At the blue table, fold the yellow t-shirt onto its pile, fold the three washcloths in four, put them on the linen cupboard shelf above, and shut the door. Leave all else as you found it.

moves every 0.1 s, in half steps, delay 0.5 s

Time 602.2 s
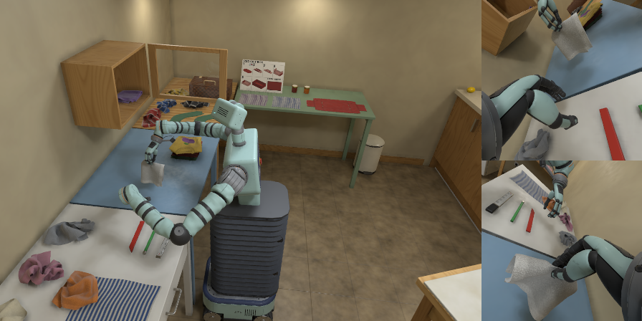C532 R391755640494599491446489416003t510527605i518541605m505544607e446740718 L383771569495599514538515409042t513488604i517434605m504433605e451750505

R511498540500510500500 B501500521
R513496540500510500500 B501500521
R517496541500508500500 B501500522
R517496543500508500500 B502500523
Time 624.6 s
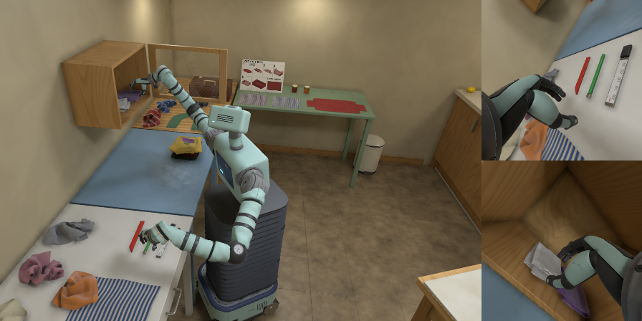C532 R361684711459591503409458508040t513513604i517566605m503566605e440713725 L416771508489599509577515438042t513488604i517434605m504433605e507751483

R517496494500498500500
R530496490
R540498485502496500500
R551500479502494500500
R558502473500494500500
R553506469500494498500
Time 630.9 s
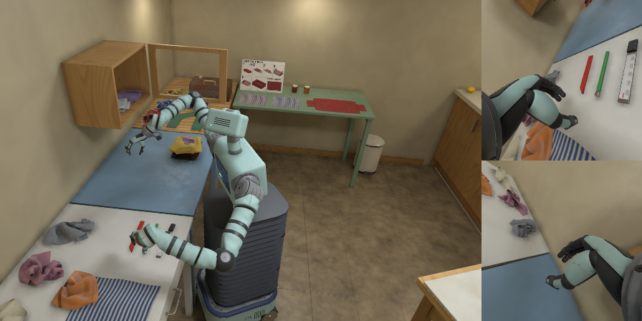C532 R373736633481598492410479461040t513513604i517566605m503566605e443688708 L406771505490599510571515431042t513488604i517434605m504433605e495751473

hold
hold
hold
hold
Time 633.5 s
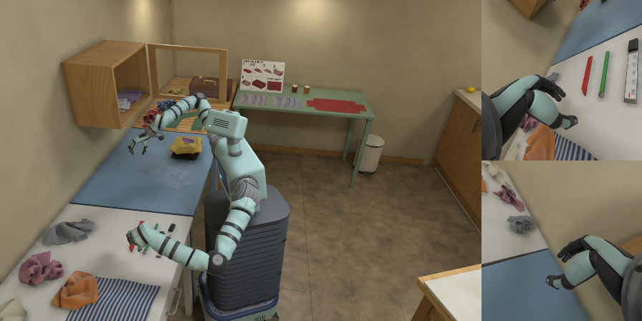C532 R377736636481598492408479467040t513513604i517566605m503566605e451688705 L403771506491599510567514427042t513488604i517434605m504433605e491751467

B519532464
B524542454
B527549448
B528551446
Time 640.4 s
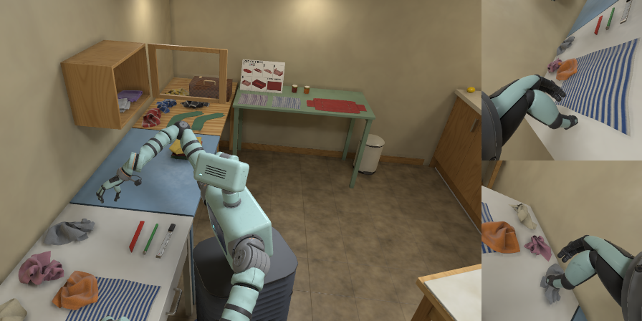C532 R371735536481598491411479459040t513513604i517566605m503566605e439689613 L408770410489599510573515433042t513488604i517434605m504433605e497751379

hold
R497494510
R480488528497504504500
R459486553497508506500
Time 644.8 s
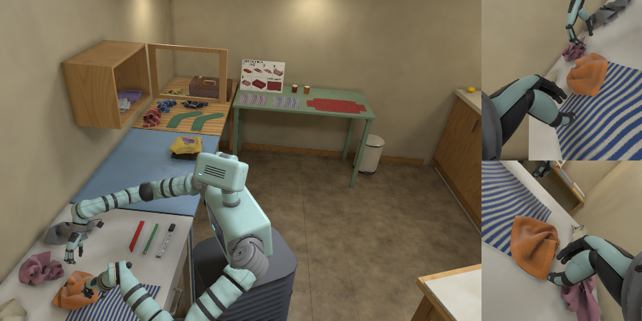C532 R342784497498600495471495405030t513519605i517560606m503561605e403748569 L380776450491600502598509485029t513482604i518440605m504439605e467754402

R499506492 L476524525498480498500
R501504494500498500500 L481518520500484498500
R503502496500498500500 L486516514500486498500
R503500496 L493510509500490500500
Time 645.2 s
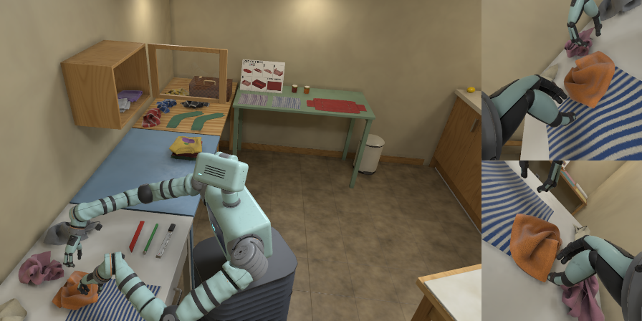C532 R341786495499600496473495404030t513519605i517560606m503561605e403748566 L373781458495600501600505502029t513482604i518440605m504439605e459754413

R503498496 L497504504
L500500502500498500500
hold
hold
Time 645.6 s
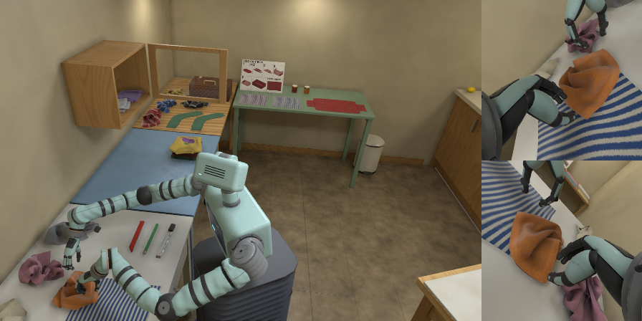C532 R340788494499600496476496403030t513519605i517560606m503561605e403749563 L368787463498600500599502516029t513482604i518440605m504439605e454753424

hold
hold
hold
R504496499 L507496495
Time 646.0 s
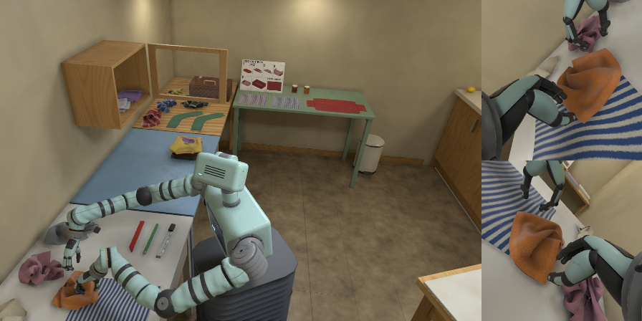C532 R340789494499600496476496403030t513519605i517560606m503561605e402749562 L366788464499600499598502520029t513482604i518440605m504439605e453753427

hold
hold
R504496499
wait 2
R502498498 L502498500
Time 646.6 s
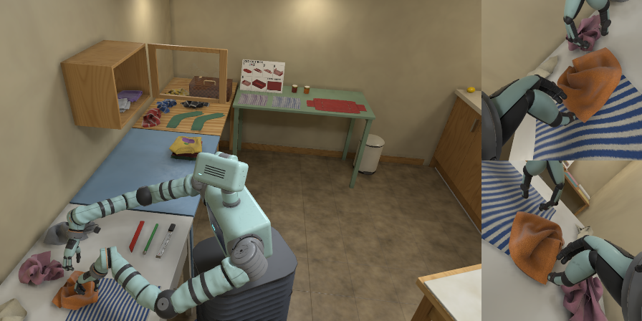C532 R340789494499600496476496403030t513519605i517560606m503561605e402749562 L367788463498600499598502520029t513482604i518440605m504439605e453753427

R503500496502498500500 L502500500
R503502496 L500504502
R503504496 L500506502
R503506496 L500506502
R503506496 L500506502
R504506497502498500500 L502506502
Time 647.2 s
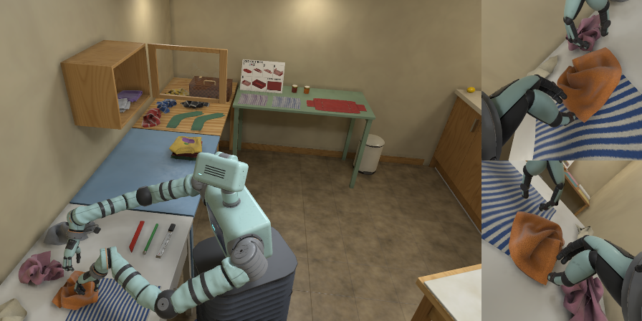C532 R340789493499600497476496403030t513519605i517560606m503561605e402749562 L367789464499600499598502520029t513482604i518440605m504439605e453753427

R505506495 L502508502
R503506494 L500508502
R503508496 L500506502
R502508498 L502506502
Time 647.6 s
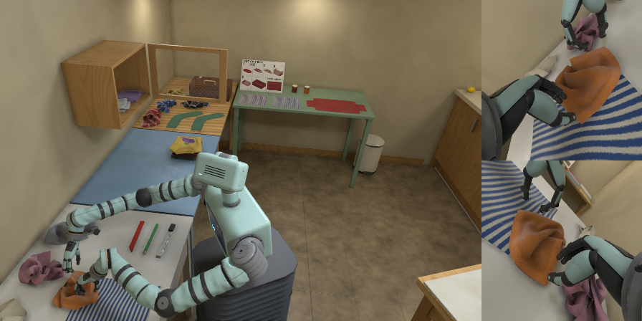C532 R340791493499600497477497403030t513519605i517560606m503561605e402749560 L366791464499600499598502520029t513482604i518440605m504439605e453754428

R502506498502498500500 L502508500
R503506496 L500508498
R504506497 L500508498
R504506497 L502506500
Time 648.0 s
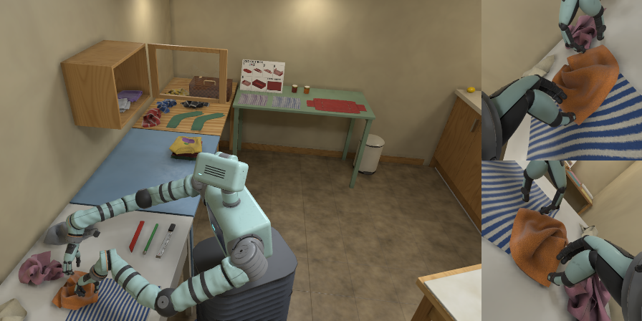C532 R340793492499600498478498403030t513519605i517560606m503561605e403750559 L365793465499600499598501520029t513482604i518440605m504439605e452754429

R504508499 L502506500
R502508498 L502508500
R502506498 L502508500
R504506499 L502508500
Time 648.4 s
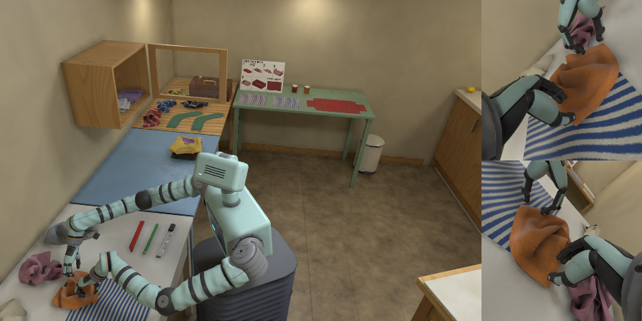C532 R340796491500600499478499402030t513519605i517560606m503561605e403750557 L365795465499600499598502520029t513482604i518440605m504439605e453754430

R504506499 L502508498
R504506499 L502506498
R504508499 L502506500
R502506500 L502504500
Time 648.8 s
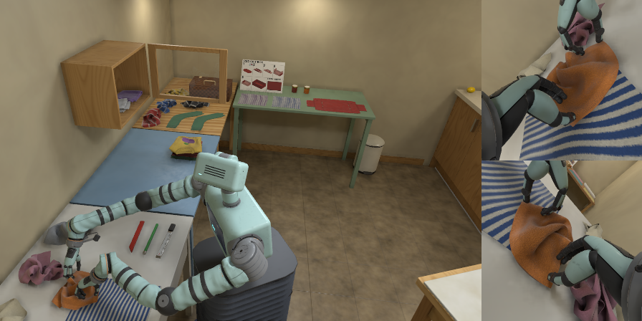C532 R340798491500600499478499402030t513519605i517560606m503561605e403751556 L365798465499600499598502520029t513482604i518440605m504439605e453755431

R502502500 L502502498
hold
Ri501501500
Ri501501499
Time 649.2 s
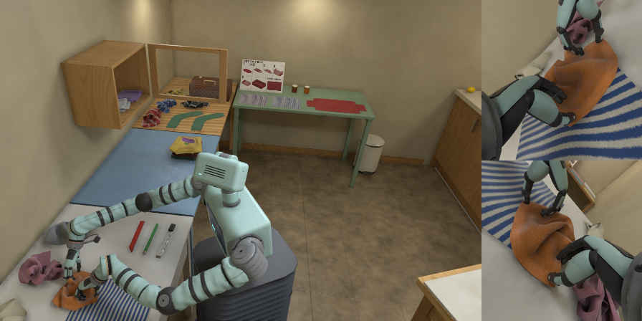C532 R340800491500600499479498402030t513519605i517560606m503561605e403752555 L364800465499600499598502520029t513482604i518440605m504439605e453756432

hold
R504500501500500500500
R506500501492498501500 L504498499
R506498503485498504500i500501501
R503496504483498504500
R503498504483498504500
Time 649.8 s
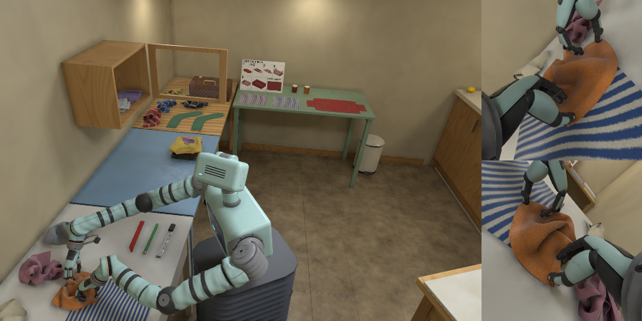C532 R340801490499600498479498402029t513518605i518560605m504561605e404752554 L364801465498600499598502520029t513482604i518440605m504439605e453756432

R506498501481498504500 L502498498
R506498501481498504500
R504498503481498504500 L504498501
R504498503483498504500t500499500
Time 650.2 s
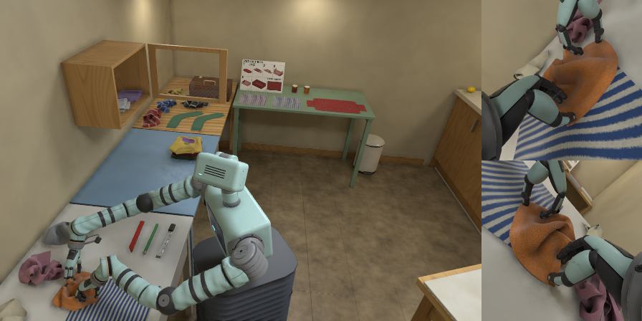C532 R340801490498600492479492402030t513518605i518561605m504561605e404754556 L364801465498600499598502520029t513482604i518440605m504439605e453756432

Ri499500501 L502498498
Ri499499500
R502502498i500499500 L502498498
R502500498
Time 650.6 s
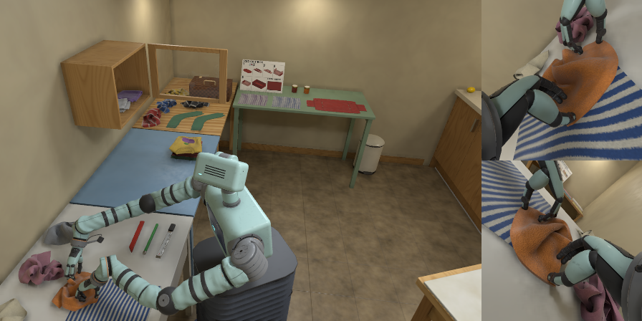C532 R340801491496598479481479404030t513518605i518561605m504561605e407758560 L364802465498600499598502520030t513482604i518440605m504439605e453756432

Rt499499500 Lt499500501
L502500498
hold
R502498500 L502498498
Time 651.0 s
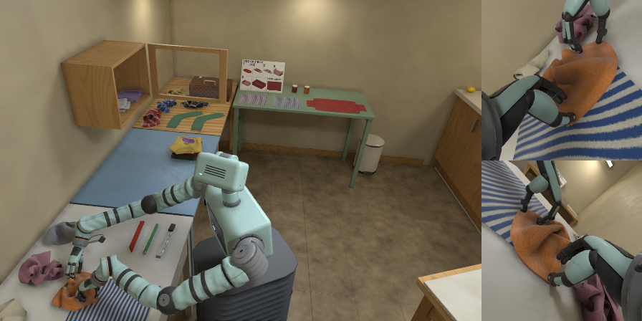C532 R340801491495596472482471406030t513518605i517561606m504561605e408760561 L364802465498600499598502520030t513482604i518440605m504439605e453756432

Ri500500499 Lt500501500
Rt500498500
Lt500501499
hold
Ri500500501 Lt500495500i500503500m500504500
R504498503 Li500505500m500505500
R505498505 Li500505500m500505500
R507500509 Lt500494500i500505500m500505500
R508500513 Li500505500m500505500
R508500515t500497501 Lt500494500i500505500m500505500
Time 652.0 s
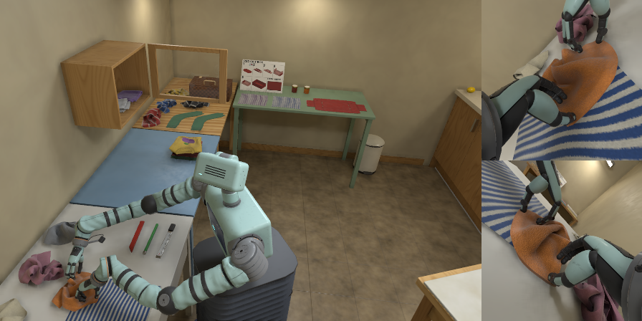C532 R340801491495596472482471406030t513518604i518561605m504561605e408760560 L364802465499600499598502520030t513482604i518440605m504439605e453756432

R508502515t500496501 Lt500494500i500506500m500506500
R510502515 Lt500494500i500506500m500506500
R510502517t500494501 L502498500t500493500i500506500m500506500
R508504517 Lt500493499i500506499m500506499
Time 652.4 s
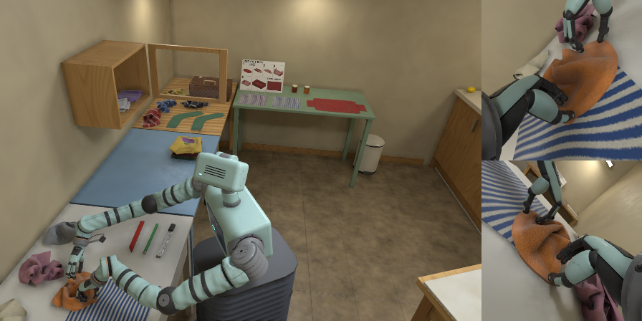C532 R341801492495596472482471406029t513519604i518561606m504561605e408761562 L364802465499600499598502520020t513478605i518445605m504445605e453756432

R508506517t500492501 Lt500492499i500507499m500507499
R510506517 L502498498t500496499i500507499m500507499
R508504515t501490502 Li500507498m500507499
R506504513t501488502 Lt500487496i499507497m500505497
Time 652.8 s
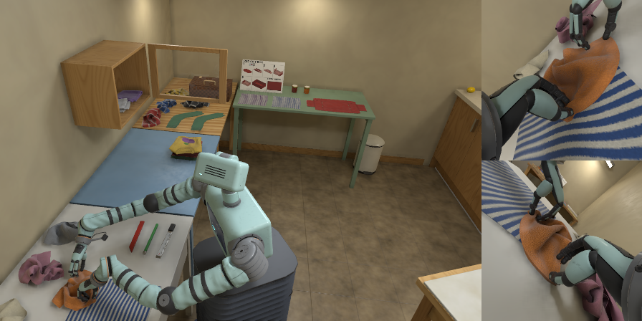C532 R342801495495596472482471406027t512521604i518561606m504561605e409762565 L364802465498600499598502520008t513472605i518452606m504451606e453756432

R507506509 L502500500t501476492i498513495m501507496
R505506507t501487502 Lt503467485i497518491m501510493
R505504507t501486502 Lt503466484i497520490
R503504504t501485501 Lm501511494
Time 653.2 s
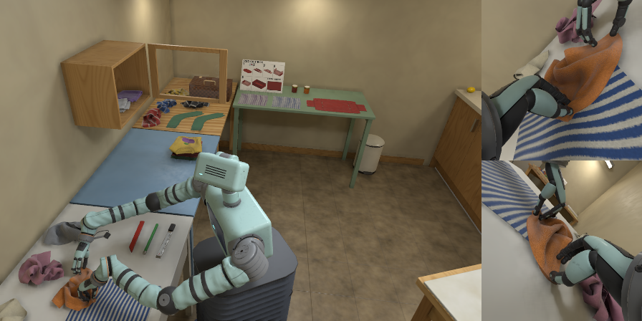C532 R344802499495596472482471406026t512523604i518561606m504561605e411763569 L364801465498600499598502520003t513471606i518455606m503455607e453756432

Rt501485501 L502500500
Rt501485501
Rt501485501
Rt501485500
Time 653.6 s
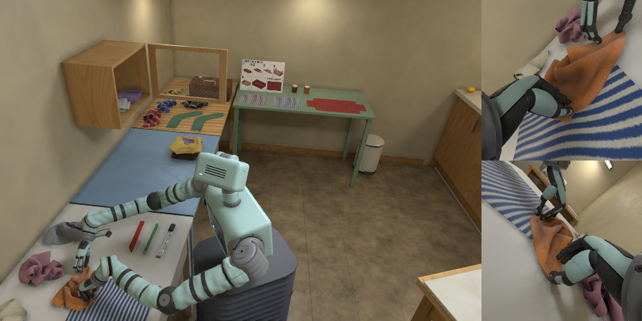C532 R344801500495596472482471406026t512522604i518561606m504561605e411763571 L364802465498600499598502520002t513470606i519456606m503456606e453756432

Rt501485500
Rt501485500
R504504503506496501500
R504504501512490500500
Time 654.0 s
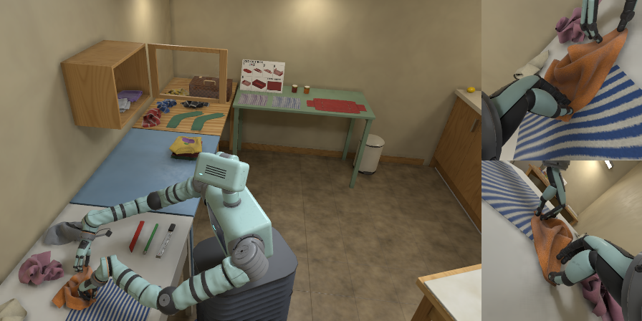C532 R344801501495596472482471406028t513520605i518561606m504561605e411763571 L365802465498600499598502520001t513470606i518456606m507455606e453756432

R504504499514490498500
R504502501514490498500
R504502501514490500500t500496500i500497499m500499499
R502502500514490500500t500509499i500493498m500497499
R502502498514490498500t500519496i500488497m500494498
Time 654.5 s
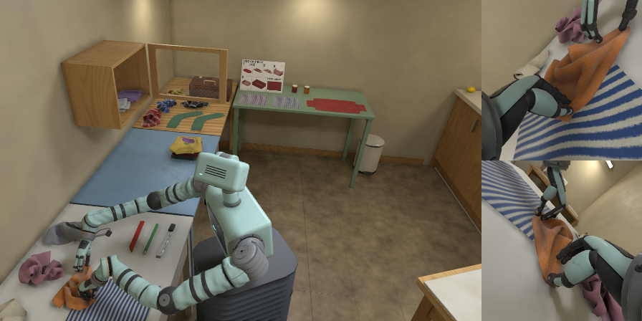C532 R345801501495596473483473405031t513517604i518561606m504561605e411762571 L365802465498600499598502520001t513470606i518456606m507456606e453756432

R504500497512490498500t501526494i499486496m500493498
R504498497512490500500t499497501i500507501m500503501 L502500498
R504498497512490500500i500512503
R504498497
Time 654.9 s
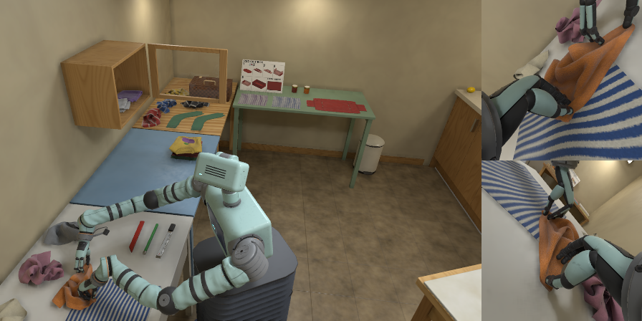C532 R345801501497599484491483402035t514512604i518560605m504561605e408759568 L364802465498600499598502520001t513470606i518456606m507456606e453756432

R502500500504498501500t499492502
R502500500t499493501
hold
R502502500t499493501m500502501
